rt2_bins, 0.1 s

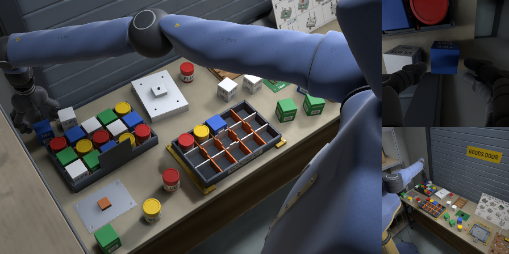R 1047 -68 95, 9 -4 -99, 51 86 1, 65, tips 0 -44 177, 15 42 178, -15 43 178. Base. Camera 126 452 1268, 32 -52 -79, -85 -52 0

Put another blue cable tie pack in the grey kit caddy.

0 128 129 126 128 129 129 146 128 128 128 128 128 128 128 128 128 128 128 128
